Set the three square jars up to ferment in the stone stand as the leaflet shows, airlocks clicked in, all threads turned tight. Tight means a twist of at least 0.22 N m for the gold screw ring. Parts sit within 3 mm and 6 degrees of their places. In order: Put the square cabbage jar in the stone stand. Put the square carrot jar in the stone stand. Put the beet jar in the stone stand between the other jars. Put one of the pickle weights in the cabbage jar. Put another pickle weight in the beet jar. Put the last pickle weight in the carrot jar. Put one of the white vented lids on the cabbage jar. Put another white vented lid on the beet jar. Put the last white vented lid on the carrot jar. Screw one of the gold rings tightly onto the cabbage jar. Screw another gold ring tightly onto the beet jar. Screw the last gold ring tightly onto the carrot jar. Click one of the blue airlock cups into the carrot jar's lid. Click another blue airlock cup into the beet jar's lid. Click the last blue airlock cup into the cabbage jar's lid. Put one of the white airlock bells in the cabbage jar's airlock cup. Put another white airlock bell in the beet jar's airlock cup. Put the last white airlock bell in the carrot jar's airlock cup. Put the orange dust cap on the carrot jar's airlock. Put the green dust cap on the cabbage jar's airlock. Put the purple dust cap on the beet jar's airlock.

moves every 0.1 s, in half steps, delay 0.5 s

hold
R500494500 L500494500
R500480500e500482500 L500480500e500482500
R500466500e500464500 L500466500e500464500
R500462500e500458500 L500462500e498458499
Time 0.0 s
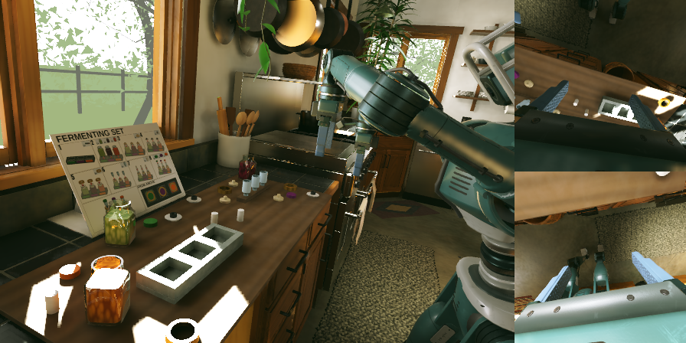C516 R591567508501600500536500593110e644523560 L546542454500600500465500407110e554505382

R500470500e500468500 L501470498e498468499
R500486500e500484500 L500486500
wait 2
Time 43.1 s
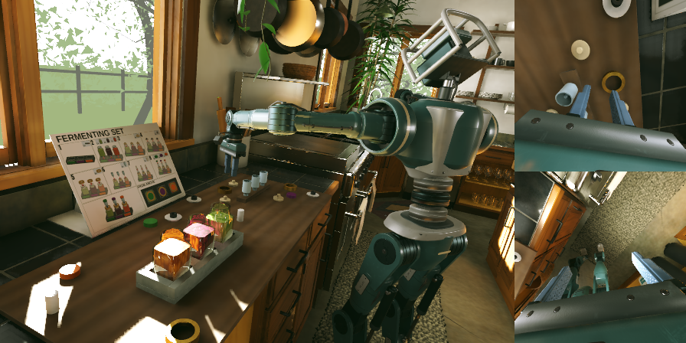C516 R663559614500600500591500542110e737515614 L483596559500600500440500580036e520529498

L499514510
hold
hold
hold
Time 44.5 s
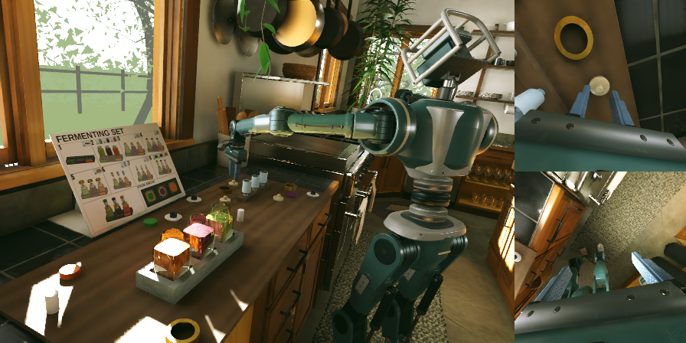C516 R663559614500600500591500542110e737515614 L485610581500600500445500584036e524536521

hold
L500494497
L500470484
L499442467
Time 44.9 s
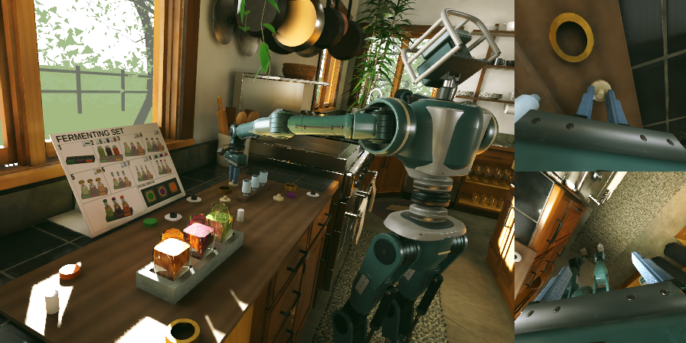C516 R663559614500600500591500542110e737515614 L485612581500600500445500584014e524537521

L498434432
L498440398
L500454378
L498466374
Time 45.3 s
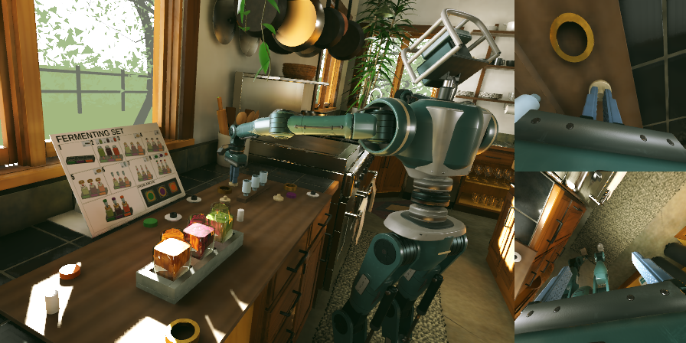C516 R663559614500600500591500542110e737515614 L485611581500600499445500584011e523535519

L498472374
L498470374
L498470371
L499472372
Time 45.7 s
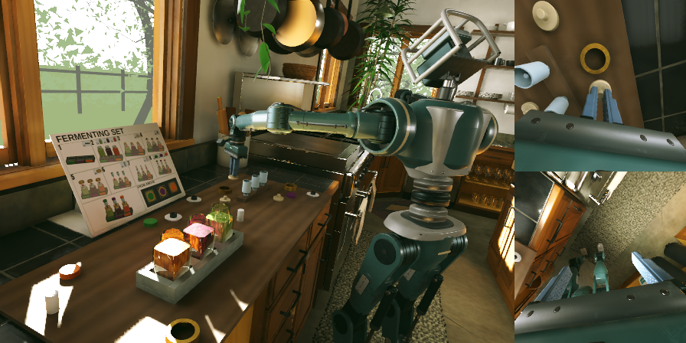C516 R663559614500600499591500542110e737515614 L485598564499600500445500584011e520529496

L499472372
Re500500500 L498472374e549508416
L496472373e552510421
L498472374e556510429
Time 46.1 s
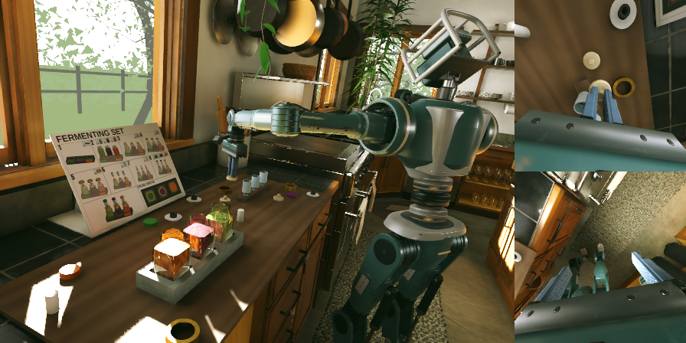C516 R663559614500600499591500542110e737515614 L485591536499600500445500584011e525528471

L498472371
L498472374
L498472374
L498474374e548500460
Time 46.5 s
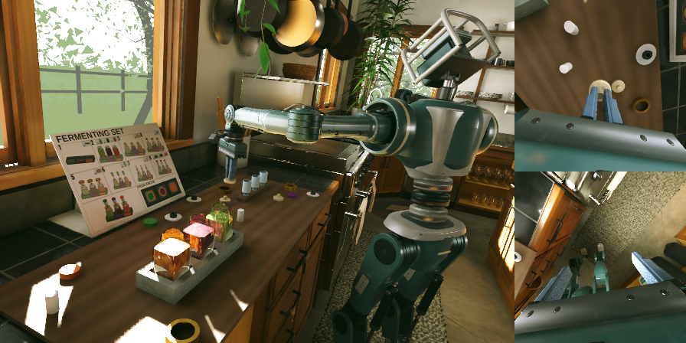C516 R663559614500600500591500542110e737515614 L485585509499600500445500584011e536529451

L498480377e540504469
L497488387e531500476
L498504414e524502484
L499516443
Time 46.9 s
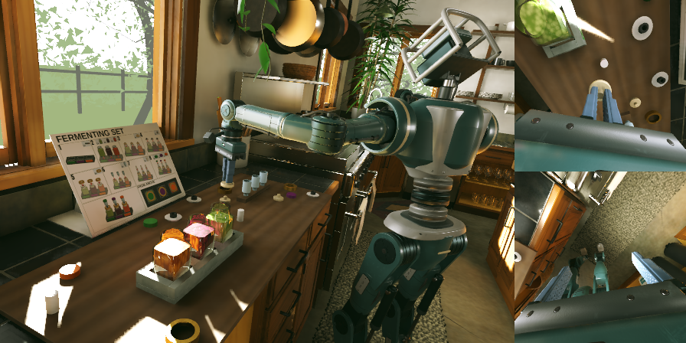C516 R663559614500600500591500542110e737515614 L484579481500600500445500584011e548529439

L498514475
L499508492
hold
hold
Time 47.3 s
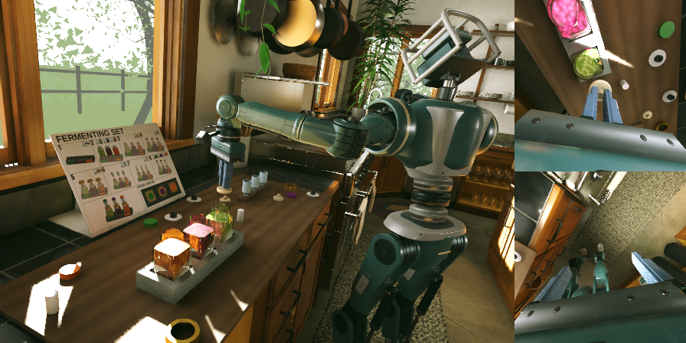C516 R663559614500600500591500542110e737515614 L484576455500600500445500584011e556529433

hold
hold
hold
L498500499
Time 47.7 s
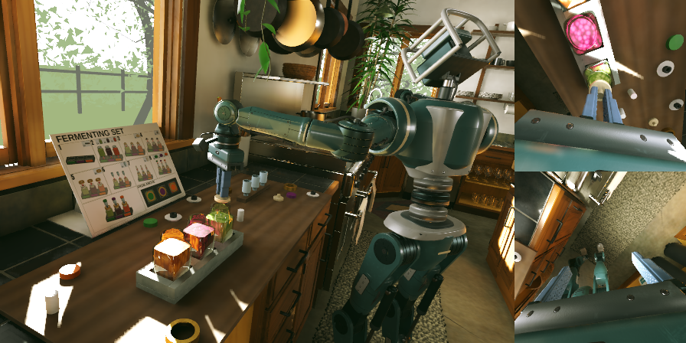C516 R663559614500600500591500542110e737515614 L484578450500600500445500584012e557530433

L498504496
L498508496
L498510499
L498512499
L500512500
L500510500
L500510500
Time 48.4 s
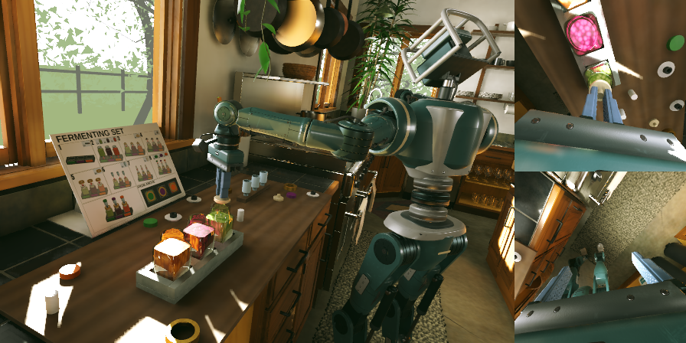C516 R663559614500600500591500542110e737515614 L484579450500600500445500584012e556530433

L500512500
L500512500
L500510500
L500510500
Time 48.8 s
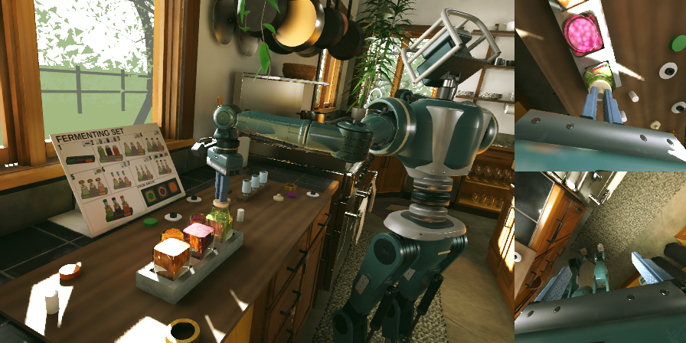C516 R663559614500600500591500542110e737515614 L484581450500600500445500584012e556530433

L500512500
L500512500
L500510500
L500510500
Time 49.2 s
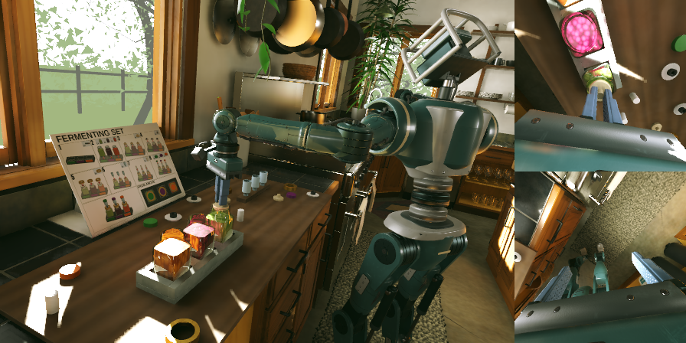C516 R663559614500600500591500542110e737515614 L484584450500600500445500584012e557531433

L500512500
L500512500
L500510500500502500500
L500510500
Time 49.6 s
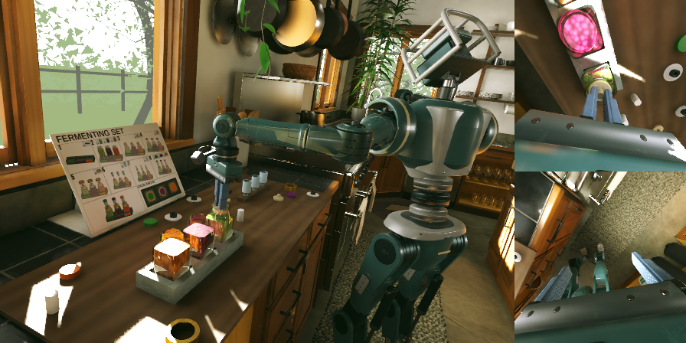C516 R663559614500600500591500542110e737515614 L484586450500600500445500584012e557531433

L500510500
L500500500
hold
hold
